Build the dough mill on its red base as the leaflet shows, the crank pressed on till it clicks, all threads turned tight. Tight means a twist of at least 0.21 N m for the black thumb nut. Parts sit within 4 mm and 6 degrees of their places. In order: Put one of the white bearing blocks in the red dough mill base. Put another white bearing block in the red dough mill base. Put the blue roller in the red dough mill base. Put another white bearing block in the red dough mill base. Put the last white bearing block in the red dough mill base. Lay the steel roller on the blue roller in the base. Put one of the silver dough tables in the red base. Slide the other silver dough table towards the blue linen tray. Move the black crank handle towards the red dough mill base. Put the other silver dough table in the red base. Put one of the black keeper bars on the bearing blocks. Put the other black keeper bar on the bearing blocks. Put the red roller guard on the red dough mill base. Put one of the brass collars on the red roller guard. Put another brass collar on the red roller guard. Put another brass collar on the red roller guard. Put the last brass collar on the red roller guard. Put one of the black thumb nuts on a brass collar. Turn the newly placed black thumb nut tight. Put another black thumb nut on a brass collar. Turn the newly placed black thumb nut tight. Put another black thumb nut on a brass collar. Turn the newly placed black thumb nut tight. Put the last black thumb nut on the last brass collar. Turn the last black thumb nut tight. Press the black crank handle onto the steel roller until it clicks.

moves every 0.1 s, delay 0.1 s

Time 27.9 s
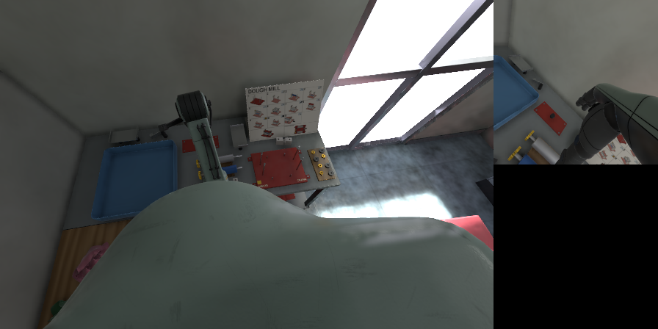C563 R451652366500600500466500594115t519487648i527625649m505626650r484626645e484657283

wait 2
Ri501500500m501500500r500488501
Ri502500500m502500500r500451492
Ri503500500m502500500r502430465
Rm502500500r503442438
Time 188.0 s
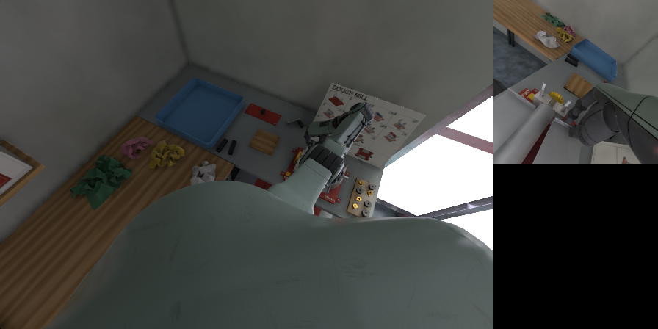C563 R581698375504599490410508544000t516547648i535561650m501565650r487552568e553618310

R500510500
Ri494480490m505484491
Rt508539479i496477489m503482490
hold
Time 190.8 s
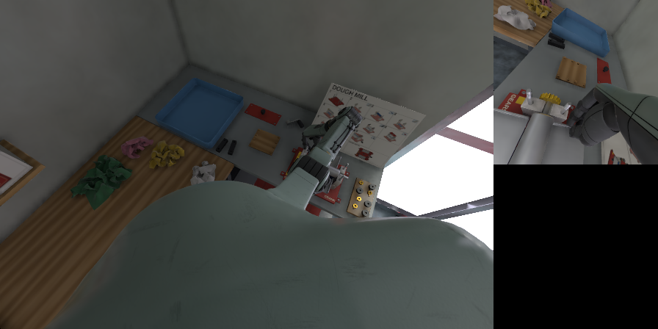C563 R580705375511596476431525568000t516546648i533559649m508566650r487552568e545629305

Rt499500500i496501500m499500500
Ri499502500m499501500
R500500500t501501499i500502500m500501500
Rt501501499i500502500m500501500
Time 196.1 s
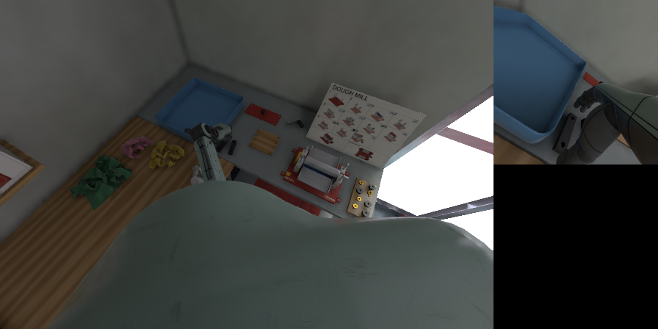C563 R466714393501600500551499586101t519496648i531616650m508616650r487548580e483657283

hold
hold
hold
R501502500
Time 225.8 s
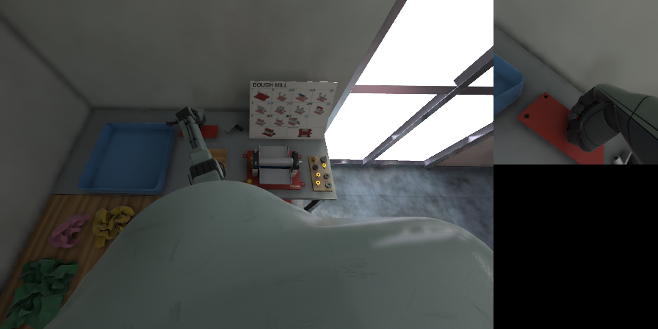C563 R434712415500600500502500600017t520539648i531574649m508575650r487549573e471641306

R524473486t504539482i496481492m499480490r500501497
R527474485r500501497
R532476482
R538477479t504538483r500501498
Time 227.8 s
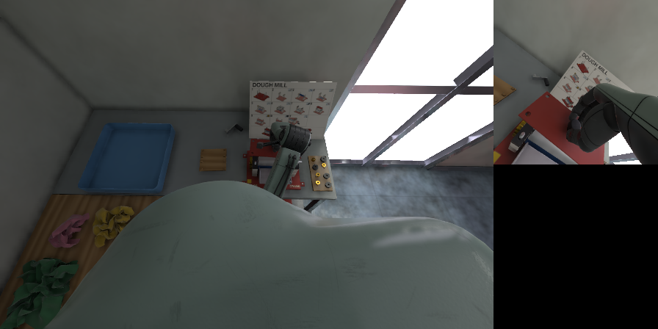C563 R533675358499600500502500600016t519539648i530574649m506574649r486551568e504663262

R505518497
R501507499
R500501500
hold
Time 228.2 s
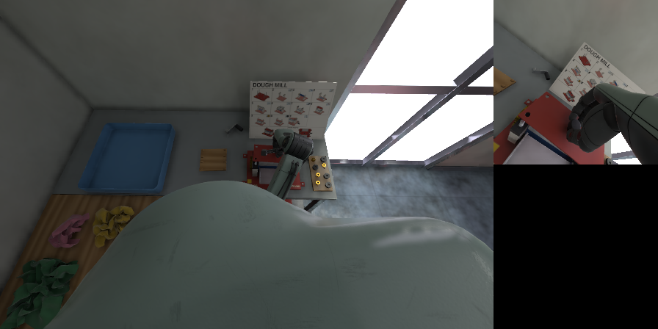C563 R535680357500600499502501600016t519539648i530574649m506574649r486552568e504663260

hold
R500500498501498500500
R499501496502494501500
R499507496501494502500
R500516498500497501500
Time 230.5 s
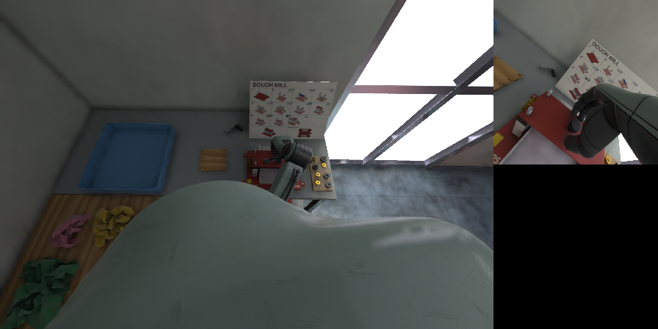C563 R535689355499600501495499600041t519527648i531587650m508586650r487550575e502664256

Ri500498500m500499500r500499504
Rr500499503
R500497500
R500485500
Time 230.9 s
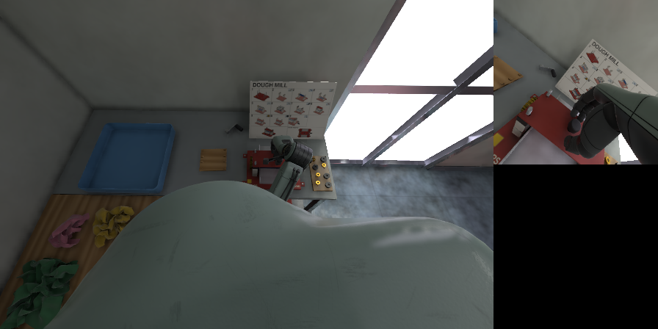C563 R534689355499600501495499600040t519527648i531585650m508585650r487548580e502664256

R500477500
R500485500
hold
hold
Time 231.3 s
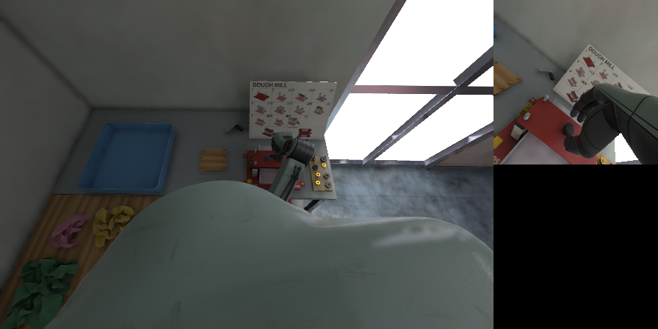C563 R535683355499600501496499600040t519527648i531585650m508585650r487548580e503664258

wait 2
Rt500499501i499502501m500499499
Rt500490502i498513503m499488493
Rt500476502i495524502m498475473
Rt501469500i492531499m500470453
Rt500471497i493526496m502482453
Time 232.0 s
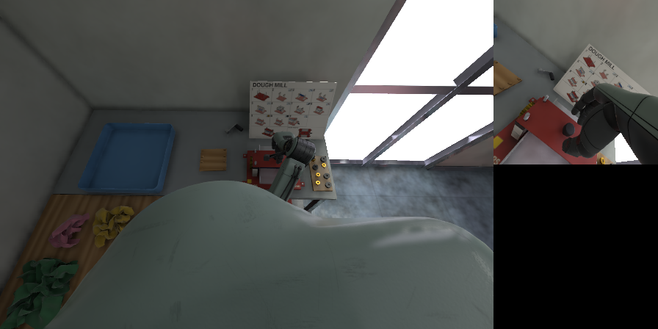C563 R535683355499600501496499600062t519504651i525611652m506558620r487548580e503664258

Rt500483497i494514496m501495471
Rm500499488
Rm500500496
hold
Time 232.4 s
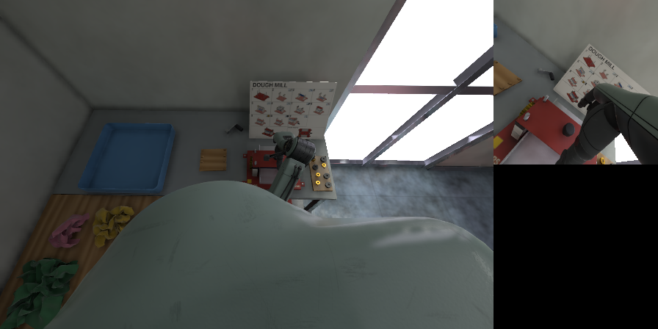C563 R535683355499600501496499600082t519487647i520625648m508553591r487548580e503664258

Rm500500499
hold
R501495500t501508502i500492502
R503485501500501500500t500511502i500488502
R511479503500504500500t500513501i500487501
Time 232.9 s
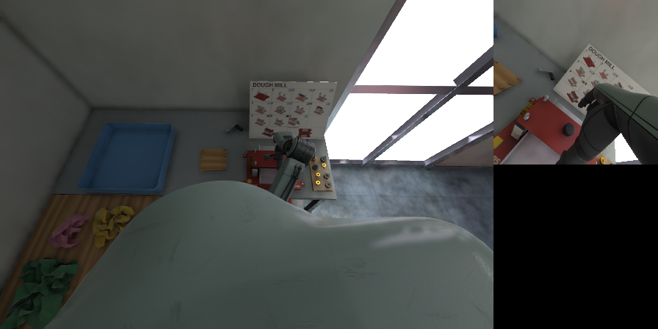C563 R535680356499600501496499600072t520493649i520617650m508553589r487548580e504663260

R524481505500509500500t500511500i500489500
R538489508501513500500t500509500i500490500
R549501511501517500500t500509499i500490496
R555512513500519499500t500508497i500490490
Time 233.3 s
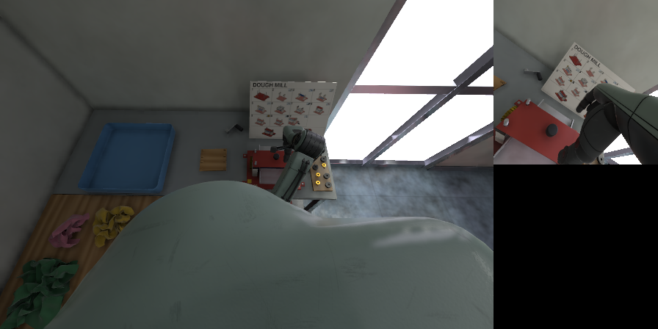C563 R548675358499600502511498599054t520505649i520604650m508553589r487548580e510662266

R556520513500519499500t500509491i501491486
R554527512501519498500t501510485i502491485
R550533511501518498500t502509483i502491490
R545539510501517498500t502508489i502491496
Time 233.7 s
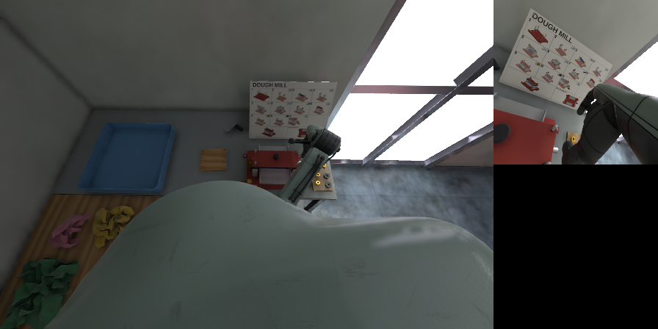C563 R572685364499600502539498592033t521519637i521590633m508552589r487548580e516659271

R539546509501514498500t501509495i500497499
R531550507501511498500t500509499i500497500
R520552505501508498500t500501501i501496498r500500499
R511547503501505498500t500494501i500499500r500501500
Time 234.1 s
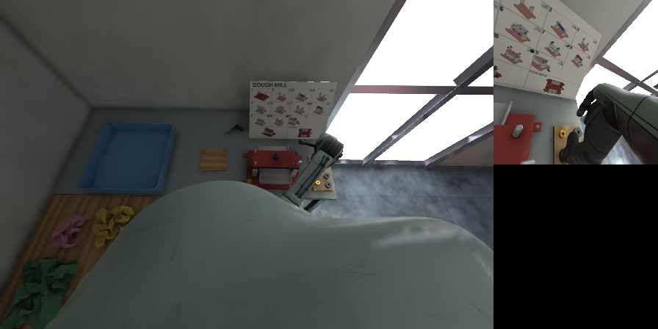C563 R588705367500600502556498583020t522529629i523584631m508552589r487548580e520658273

R505536500t500496499i500499500r500501500
R501524499t500502499r500500501
Rt500506499
R499503500
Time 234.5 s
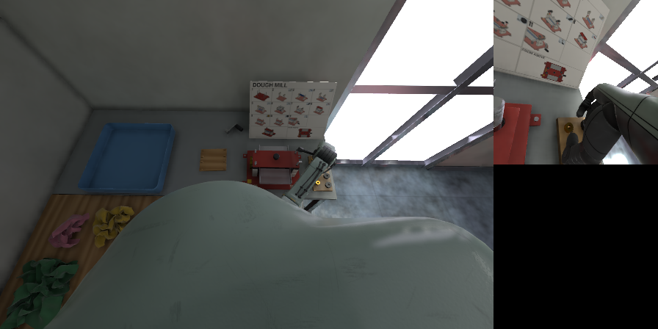C563 R590719368501600503559497581021t522527629i523582630m508552589r487549580e520658273

Rt501507498i501492498m500500499r500500498
Rt500499500i500499500m500500501r500500499
Rt500499500i500500501m500500501
Rt500499501i499504501r500500501
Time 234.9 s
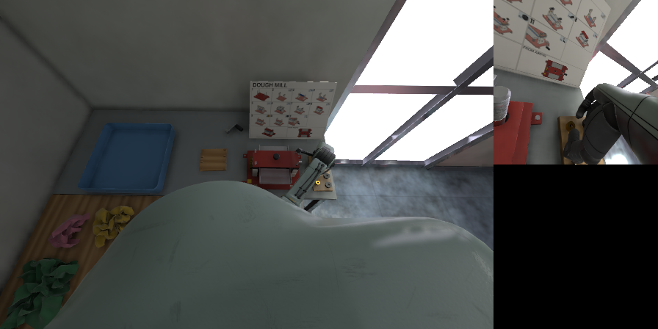C563 R590719368502600503559497581016t522530628i523580630m508552590r487548579e520658273

R500505501
R500511501i500501500
R500512501499501499500
R500511501
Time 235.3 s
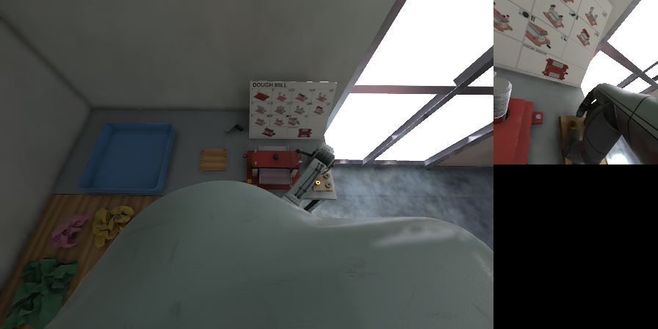C563 R590723368502600503559497581016t522531629i523581630m508552590r487548580e520658274

R500507500500500500500
hold
hold
Rt500499500
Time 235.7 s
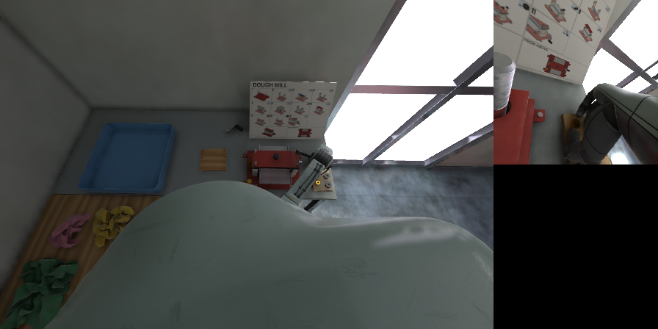C563 R590724369502600503559497581016t522531628i523581630m508552590r487548580e520657274

Rt500501500i500499500
Rt500504500i501496500
Ri501495500
Rt500504500i500495500
Ri500495500
Ri500496500
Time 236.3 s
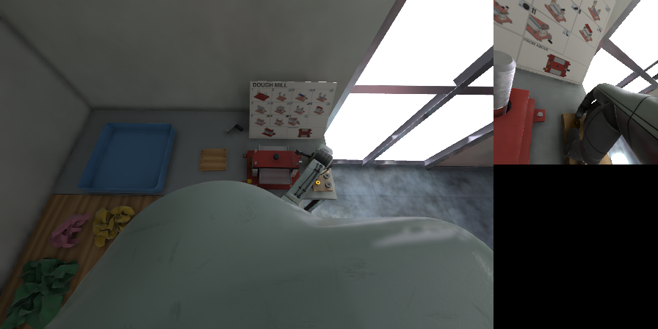C563 R590724369502600503559497581010t523535628i524575630m508552590r487548580e520658275

Rt500502500i501496500
Rt500503500i501496500
Rt499504501i500496501
Rt499500500i499500500m500500499
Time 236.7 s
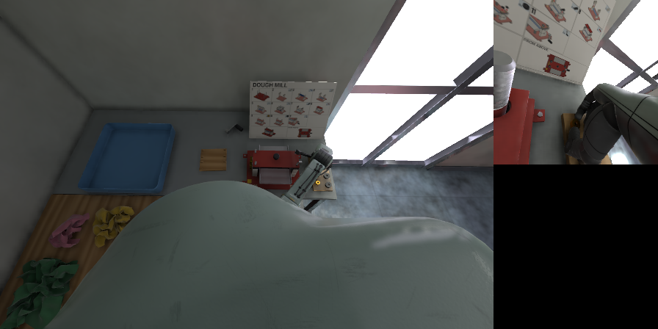C563 R590724369502600503559497581007t523537628i524572630m508552590r487548580e520658274

Rt500502499i500498499m500500498r500500498
Rt501505497i501496497m500499496r500500496
Ri501495498m500500496
R499498500t500506498i501494498m500500496r500500496
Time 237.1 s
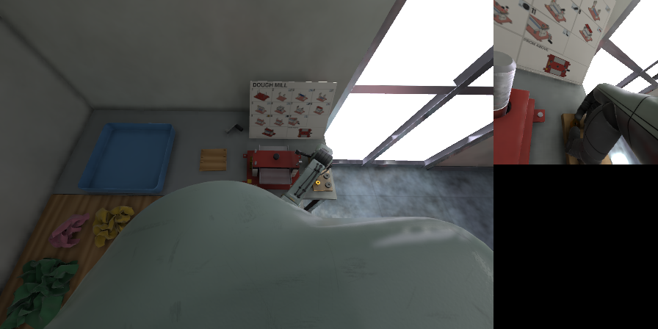C563 R590724368502600503559497581005t523538628i524571630m508552587r487549577e520658274

R499492500m500500496r500500497
R500485500i501494498m500500496r500500497
R499479499500499500500t501507498m500500496r500501497
R496467499500497500500
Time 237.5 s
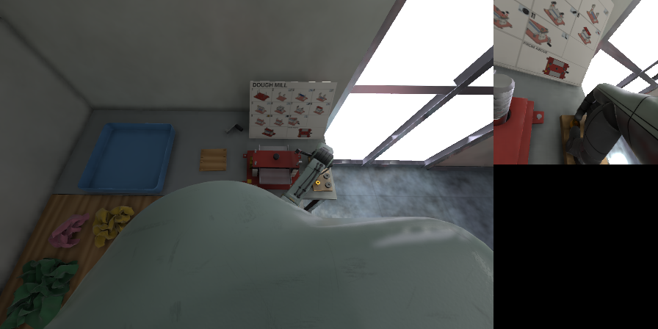C563 R590719368502600503559497581005t522538628i524571630m508552582r487549573e519658273

R491454498500495500500i501494497m500500496r500501497
R480448496500490500500
R468448493499484501500i501493497m500501497r500501497
R456455490499478501500
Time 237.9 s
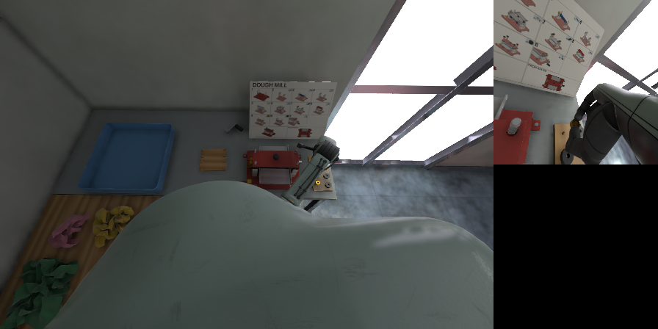C563 R583700367503600503549496587004t523538628i524571631m508552577r487550570e517659271

R448464488500474501500
R442475487499471501500m500501499r500501499
R439482486499468501500
R437487486499467502500
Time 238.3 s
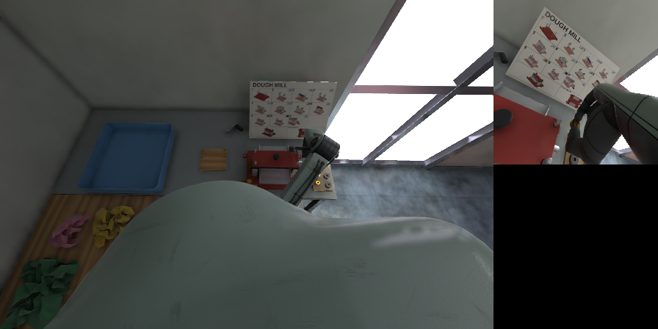C563 R560685362502600504511496599005t523538628i524571631m508554576r487551568e511662265

R436489486499467502500
R436491485499467502500
R437494485499468502500
R440501486499470502500
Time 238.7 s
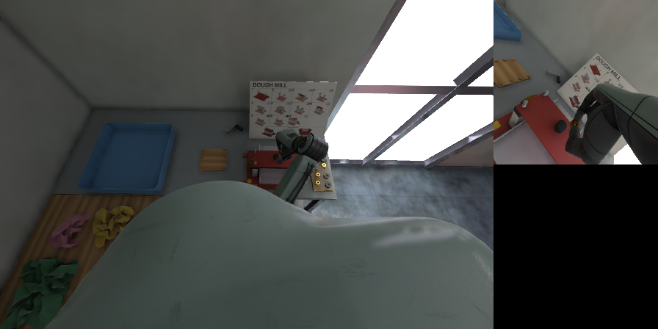C563 R532681355500600504462497593005t523538628i524571631m508554576r487552567e506663262

R446509488499472502500
R462516491499480502500
R480520496500489501500
R491516498500495501500
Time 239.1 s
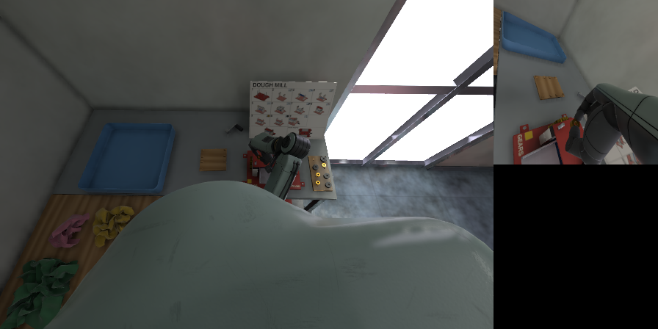C563 R513685351499600503433497574005t523538628i524571631m508554576r487552567e503664259

hold
hold
hold
R500510500500500501500
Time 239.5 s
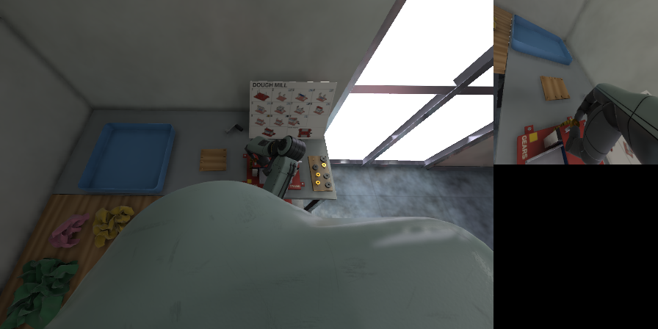C563 R511688350498600503431497572005t523538628i524571631m508554576r487552567e502664259

R501519500
R501520499
R500517499
R500510500
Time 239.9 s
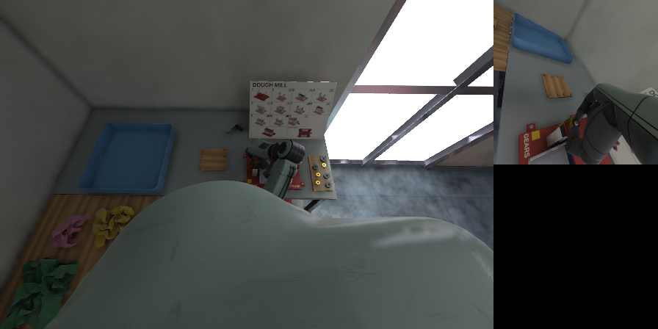C563 R511695350497600502431496572005t523538628i524571631m508554576r487552567e501664256

hold
R500500500
hold
Rt500505499i501495498
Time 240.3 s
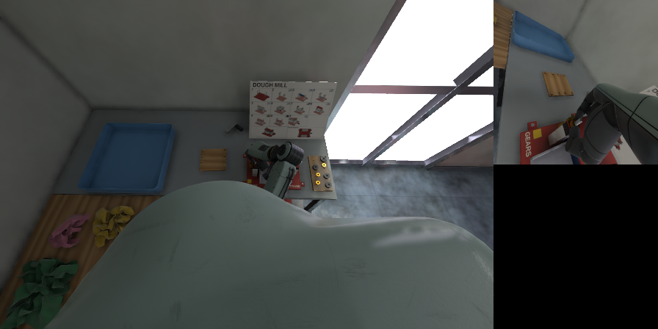C563 R511697350497600503431496572005t523538628i524571631m508554576r487552567e501664256

Rt500502499i500498499
Rt500499500i500501500
hold
Rt500499500i500501500
Ri500501500
Rt500497500i499503500
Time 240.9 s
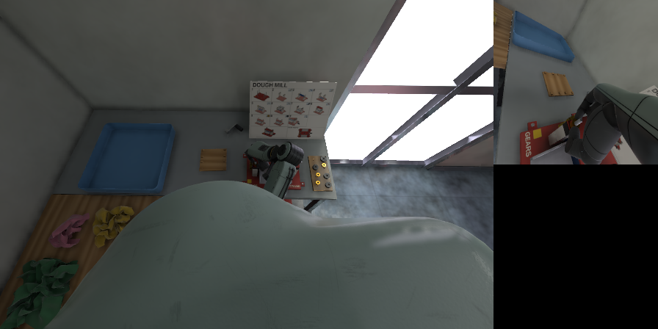C563 R511697350497600503431496572008t523536629i524572631m508554576r487552567e501664256

Rt500493500i499509499m500499504r500499503
Rt500490502i499510500m500498508r500499506
Rt500492500i499506500m500498509r500499506
Rt500496500m500500507r500499507
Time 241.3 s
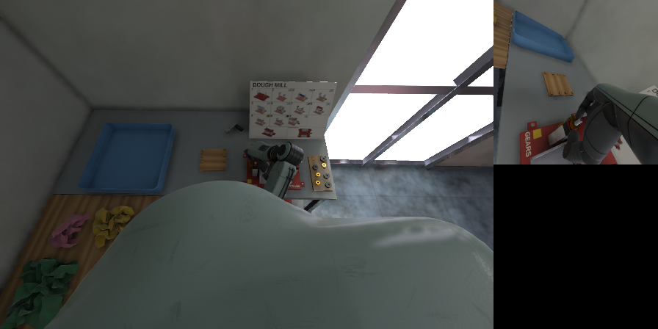C563 R511697350497600503431496572020t522528629i523582630m508552583r487550573e501664256

R500501500m500500506r500499506
R500499500r500499505
R501488500t500501500
R505476500t500502500r500499501
